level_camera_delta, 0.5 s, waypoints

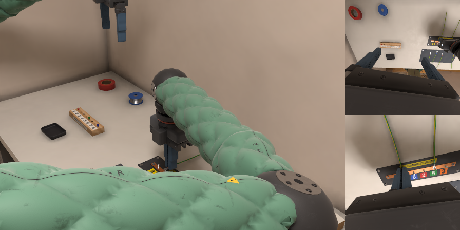R -1 592 807, 0 100 0, 62 0 -79, 3. L -154 319 1022, 0 100 0, 46 0 -89, 110. Camera 1419, 0 49 87, 100 0 0

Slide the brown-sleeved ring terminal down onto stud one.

R500502500500500500497 L500499499500500500500
